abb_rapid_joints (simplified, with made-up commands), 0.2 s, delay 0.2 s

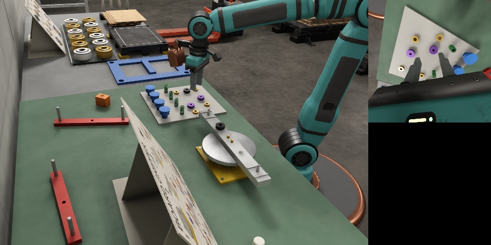R joints 26 -14 118 1 75 24, 463 -191 101, 0 1 -100, 77 64 1, 42. Base. Camera 941 796 632, -34 -77 -54, -92 38 4
MoveAbsJ [25.7,-13.9,118.5,0.7,75.3,24.4], v10, fine, tool0;
g_MoveTo 41.8;
Set_base [0.0,0.0,0.0];

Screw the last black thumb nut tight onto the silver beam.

MoveAbsJ [37.5,-9.2,116.7,-0.1,72.1,-19.6], v300, fine, tool0;
